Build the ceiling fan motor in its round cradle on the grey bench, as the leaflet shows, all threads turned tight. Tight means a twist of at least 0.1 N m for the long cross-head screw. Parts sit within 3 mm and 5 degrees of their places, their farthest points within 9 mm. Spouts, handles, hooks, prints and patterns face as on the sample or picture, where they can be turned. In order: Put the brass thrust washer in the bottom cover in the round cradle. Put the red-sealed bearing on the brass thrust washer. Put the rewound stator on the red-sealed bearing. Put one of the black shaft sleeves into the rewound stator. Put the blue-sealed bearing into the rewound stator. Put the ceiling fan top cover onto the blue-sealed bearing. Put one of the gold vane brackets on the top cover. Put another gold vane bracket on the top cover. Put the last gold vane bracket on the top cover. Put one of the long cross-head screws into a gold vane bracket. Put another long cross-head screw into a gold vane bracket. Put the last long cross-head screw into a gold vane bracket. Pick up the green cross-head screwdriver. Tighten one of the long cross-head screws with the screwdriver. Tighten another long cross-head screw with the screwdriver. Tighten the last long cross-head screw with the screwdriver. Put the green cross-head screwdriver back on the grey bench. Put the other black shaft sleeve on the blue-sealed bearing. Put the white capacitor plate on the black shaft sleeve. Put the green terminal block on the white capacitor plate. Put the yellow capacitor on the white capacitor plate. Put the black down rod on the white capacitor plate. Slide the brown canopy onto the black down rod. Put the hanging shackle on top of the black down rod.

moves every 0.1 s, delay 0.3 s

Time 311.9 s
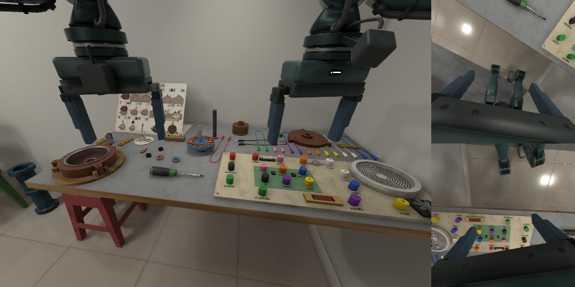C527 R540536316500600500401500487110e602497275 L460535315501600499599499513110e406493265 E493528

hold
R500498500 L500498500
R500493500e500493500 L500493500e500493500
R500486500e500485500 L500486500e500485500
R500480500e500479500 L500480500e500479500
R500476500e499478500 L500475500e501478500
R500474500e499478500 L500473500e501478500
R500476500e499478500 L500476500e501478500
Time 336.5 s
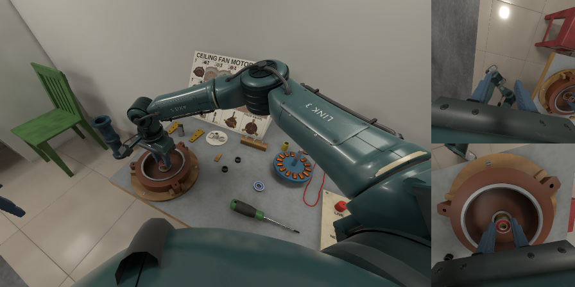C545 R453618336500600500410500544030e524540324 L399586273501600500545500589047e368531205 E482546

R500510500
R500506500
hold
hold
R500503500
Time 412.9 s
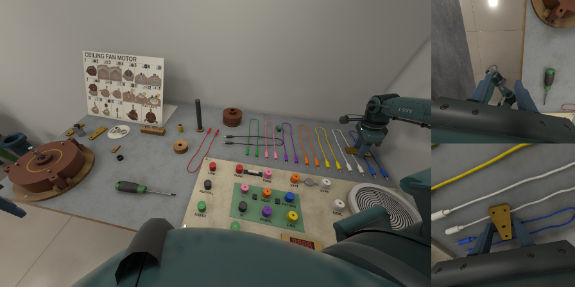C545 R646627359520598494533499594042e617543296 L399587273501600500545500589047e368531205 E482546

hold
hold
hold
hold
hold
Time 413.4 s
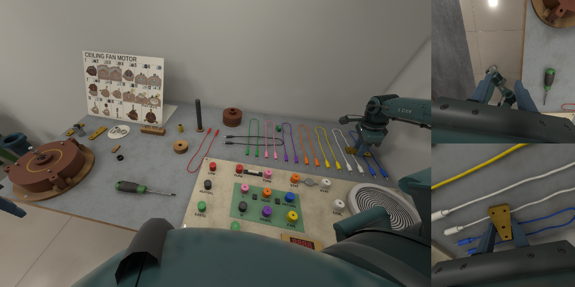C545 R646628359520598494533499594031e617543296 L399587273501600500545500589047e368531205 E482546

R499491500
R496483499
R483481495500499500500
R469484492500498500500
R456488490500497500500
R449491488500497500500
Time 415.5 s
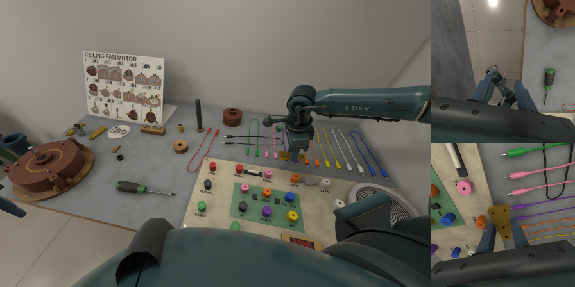C545 R564610339521598498515499599030e614537299 L399587273501600500545500589047e368531205 E482546

hold
R500500500
hold
hold
hold
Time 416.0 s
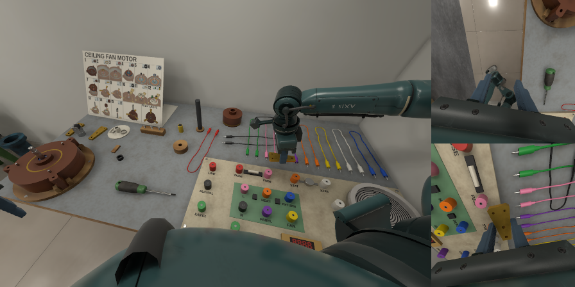C545 R556610337521598498514499599030e610536304 L399587273501600500545500589047e368531205 E482546

B501501500
B502503501
B505507502
B508510504
B511514505
B513517506
B515520507
B517523508
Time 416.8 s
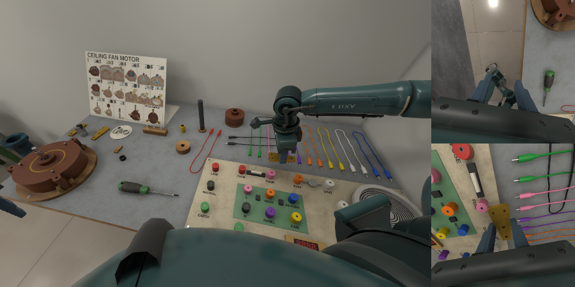C545 R556610337521598498514499599030e608536305 L399587273501600500545500589047e367531205 E482546

B520527509
B522529510
B524531511
B525533512
B526535512
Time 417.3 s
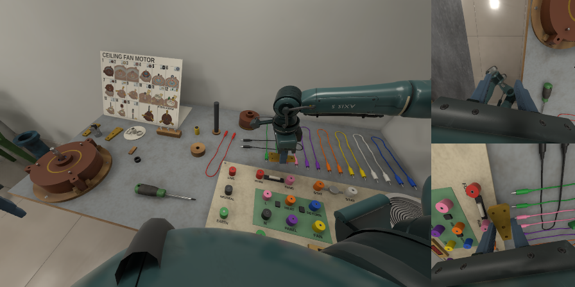C545 R556610337521598498514499599030e609536305 L398587273501600500545500589047e368531205 E482546

B527537513
B529539514
B530540514
B530540514
B530541514
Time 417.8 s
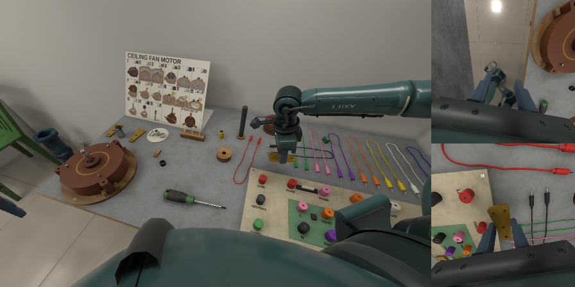C545 R556610337521598498514499599030e606536306 L399587273501600500545500589047e365531205 E482546

B530541514
B530540514
B530540514
B529539514
B528538513
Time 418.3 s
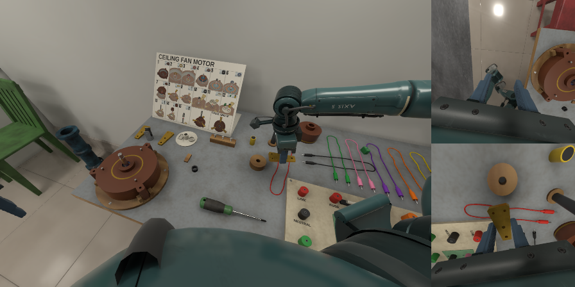C545 R556610337521598498514499599030e609536305 L399587273501600500545500589047e368531205 E482546

B527536513
B526535512
B525533511
B523530510
B521527510
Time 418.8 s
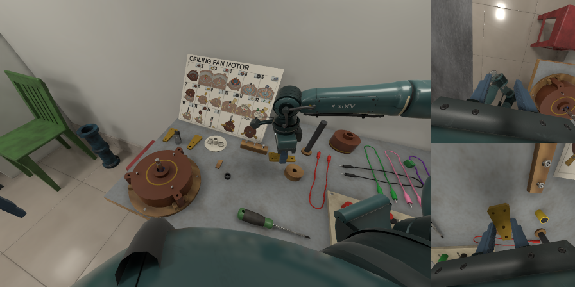C545 R556610337521598498514499599030e610536304 L399587273501600500545500589047e368531205 E482546

B519525509
B517522508
B514519507
B512516506
B509513504
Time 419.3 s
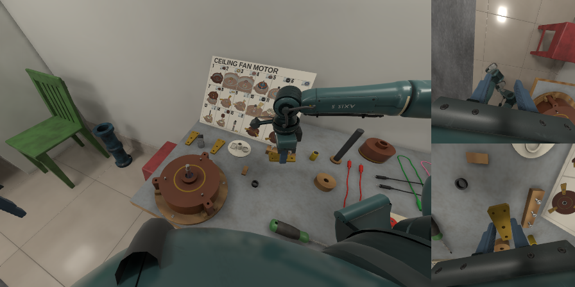C545 R556610337521598498514499599030e608536305 L399587273501600500545500589047e367531205 E482546

B507509503
B504505502
hold
hold
R499500500
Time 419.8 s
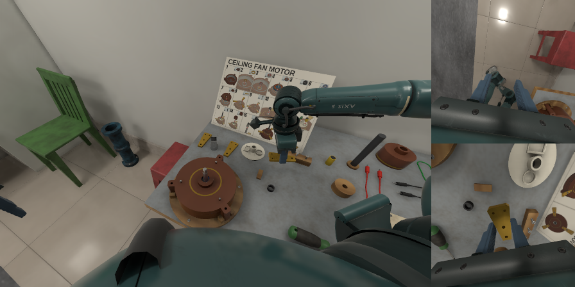C545 R556610337521598498514499599030e610536304 L399587273501600500545500589047e368531205 E482546

R490500502
R479499505500499500500
R466498508500498500500
R455496510500497500500
R449492509500496500500
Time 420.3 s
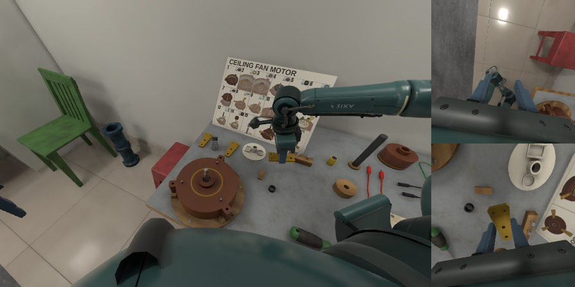C545 R553610338521598498514499599030e606536308 L399587273501600500545500589047e368531205 E482546

R449488506500497500500
R449486503500497501500e459492521
R450487499500497501500e457491518
R449489496500496501500e455493516
R449492492500496500500e455495513
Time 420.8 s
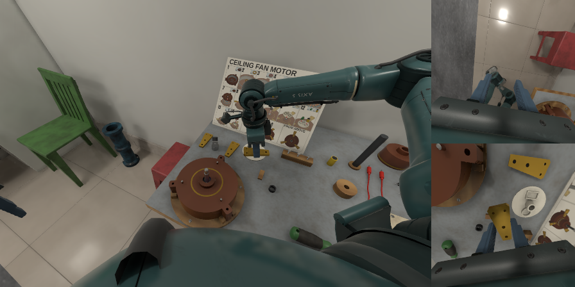C545 R532607341521598499509499600030e590534319 L399587273501600500545500589047e368531205 E482546

R450495488500497500500
R450497484500497500500
R452497481500497501500
R453497477500496501500
R455497474500496501500
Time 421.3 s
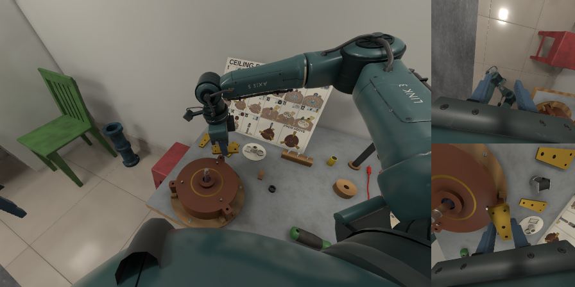C545 R505602338521598499503500600030e566531327 L399587273501600500545500589047e368531205 E482546

R457497471500497500500
R459497468500497500500
R463499468500497501500
R470505473500498501500
R478511479500498500500
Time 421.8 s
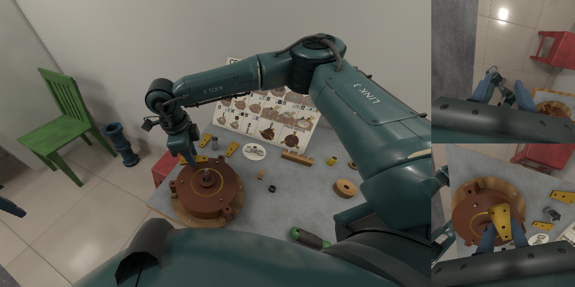C545 R480601325520598500496501600030e543531328 L399587273501600500545500589047e368531205 E482546

R487514488
R495513495
R500509500
hold
hold
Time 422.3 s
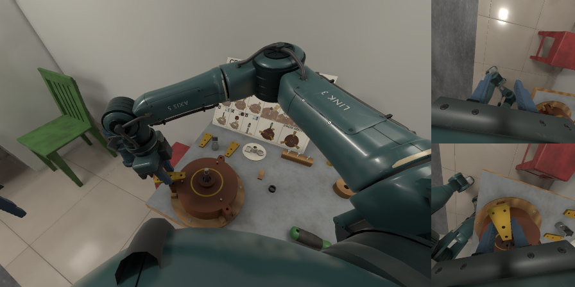C545 R466604312520598501492501600030e528534325 L399587273501600500545500589047e368531205 E482546

hold
R500503500
R499507500
R499510500e497502499
R500510501
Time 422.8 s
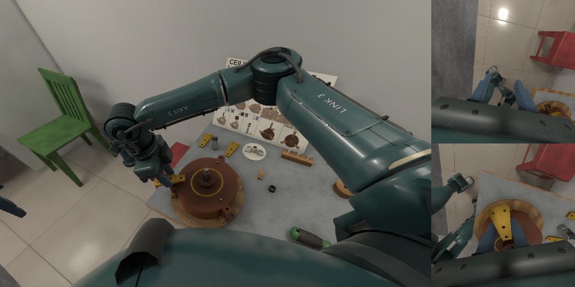C545 R466606312520598501492501600030e528535325 L399587273501600500545500589047e368531205 E482546

R500509501
R500507500
R500504499
hold
R500501500
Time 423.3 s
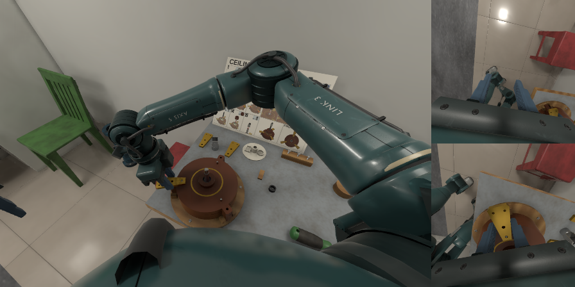C545 R466611312520598501492501600030e527537324 L399587273501600500545500589047e368531205 E482546

hold
R500501500500500500510
R500501500500500500508
hold
hold
R500498500
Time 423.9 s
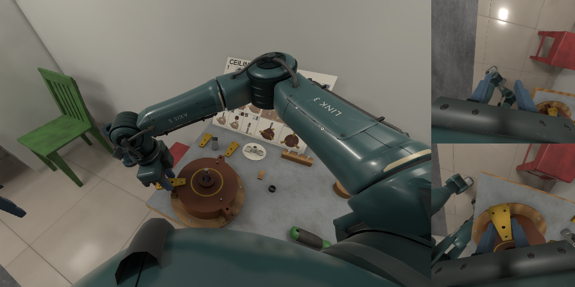C545 R466611312520598501492500600040e527537324 L399587273501600500545500589047e368531205 E482546

R499490500
R500482501
R507479508500496501500
R516481516499491502503
R525488525499486503500
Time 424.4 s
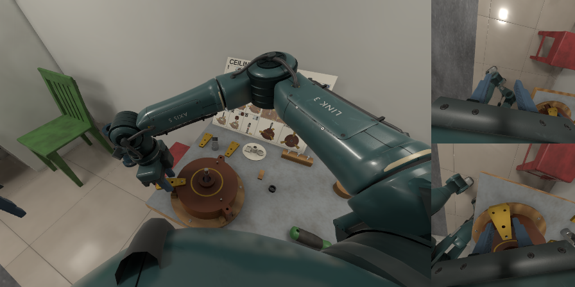C545 R465610312520598501492501600038e527536324 L399587273501600500545500589047e368531205 E482546

R531494531499483504500
R533498533499482504500
R534499534499481504500
R534500534499481503500
R534501534498481503500
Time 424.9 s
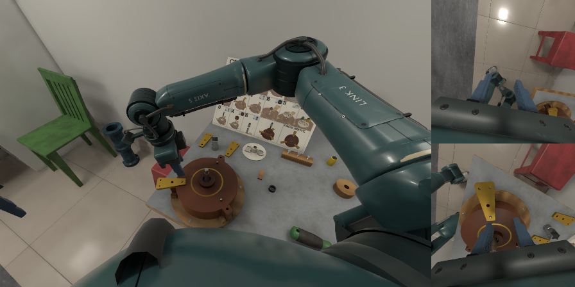C545 R475602322515599504474500597041e540532327 L399587273501600500545500589047e368531205 E482546

R534503533498481503500
R534504533498481503500
R534506533497481503500
R535509533497481503500
R534517532497481503500e524507494
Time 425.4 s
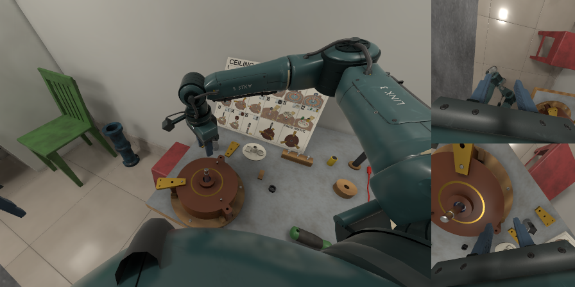C545 R493602340506600505443499582041e563533328 L399587273501600500545500589047e368531205 E482546

R531525530497482502500e518512495
R525532524498486502500e511516497
R518535517499490501500
R510529509500494500500
R504519504500497500500
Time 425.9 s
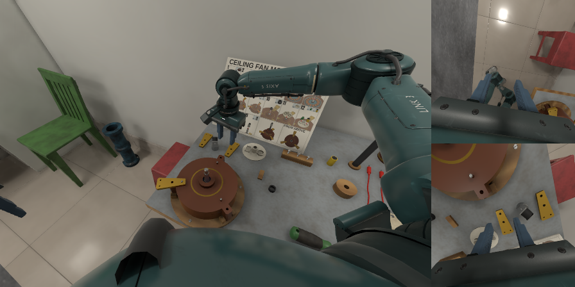C545 R512612359500600501418499557041e578540325 L399587273501600500545500589047e368531205 E482546

R501509501
hold
hold
R499507499
R499513500
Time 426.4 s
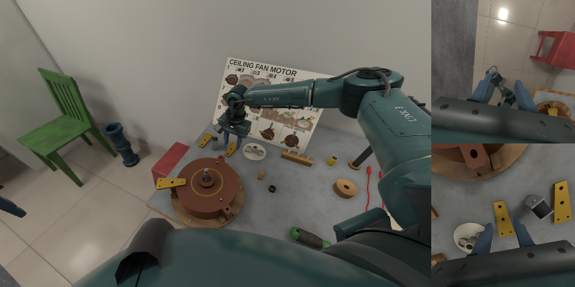C545 R516623362499600500413499550041e578544325 L399587273501600500545500589047e368531205 E482546

R500515500
R500510500
R500506499
hold
hold
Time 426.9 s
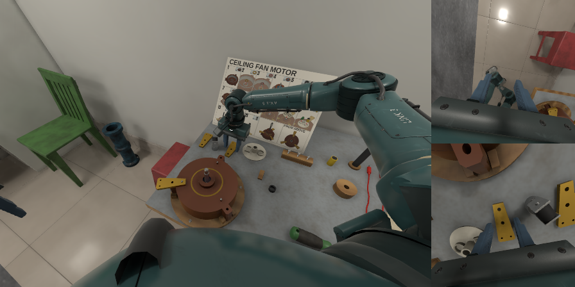C545 R516627362499600500414499550041e577546325 L399587273501600500545500589047e368531205 E482546

R500499500500500500460
hold
hold
hold
hold
hold
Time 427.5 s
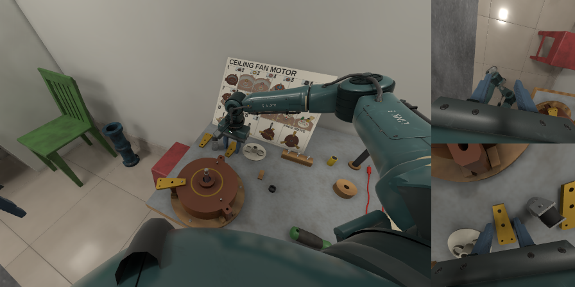C545 R516628362499600500414499550041e577547325 L399587273501600500545500589047e368531205 E482546

hold
hold
R500491500
R499480498
R496466492
R493458485500499500500
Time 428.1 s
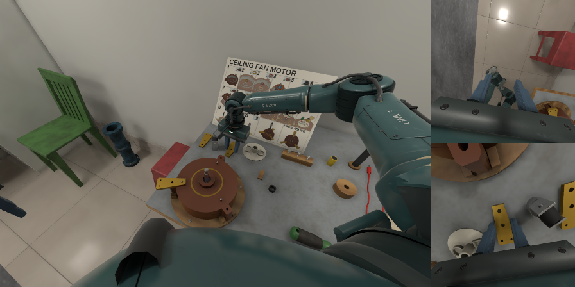C545 R516628362499600500414499550030e577547325 L399587273501600500545500589047e368531205 E482546

R488454479500498500500
R486456473500497500500e501478499
R483466467499497500500e500480499
R482477464499497500500
R484495468499497500500
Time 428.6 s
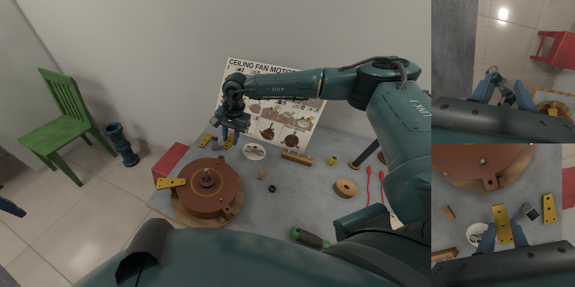C545 R512608355499600501413499549030e580539324 L399587273501600500545500589047e368531205 E482546

R487508475500498500500
R492515486500499500500
R496515494500499500500
R500509499
hold
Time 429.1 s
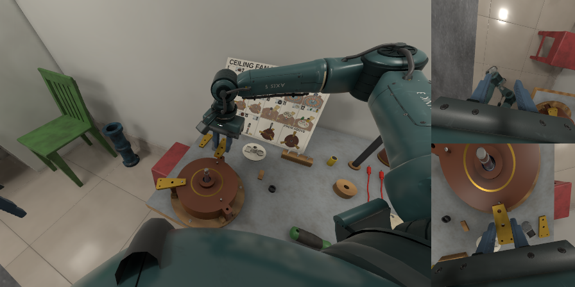C545 R504603339499600500410499544030e578534324 L399587273501600500545500589047e368531205 E482546

hold
R500500500
R500501500
R500504500
R500507500499500500500
R500510501
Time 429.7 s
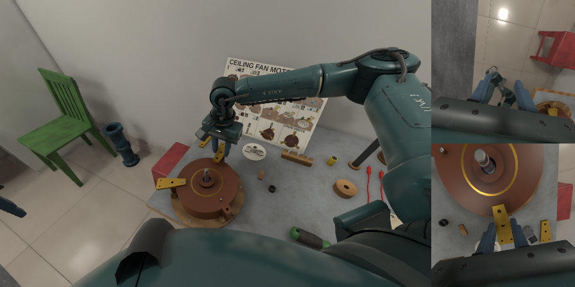C545 R504606339499600500410499544030e577536325 L399587273501600500545500589047e368531205 E482546

R500510501500499500500
R500510500
R500508499
R500505500
hold
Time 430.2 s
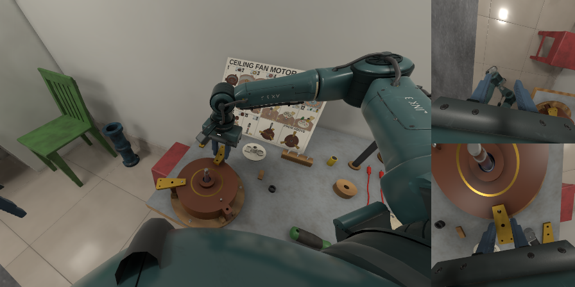C545 R504610339499600499410499543030e577538325 L399587273501600500545500589047e368531205 E482546

R500501500
hold
R500501500500500500510
R500501500500500500508
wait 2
R500498500
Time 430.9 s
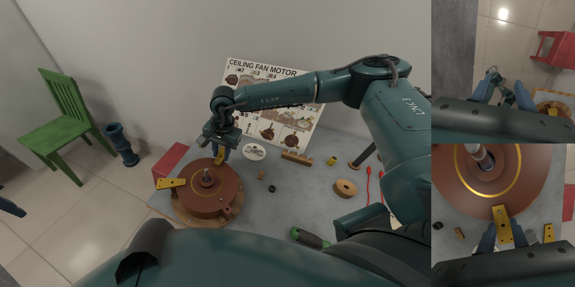C545 R504612339499600500410499543033e577539325 L399587273501600500545500589047e368531205 E482546

R500491501
R499483503
R495479511501500500500
R491482520503500498503
R484488533505499497500
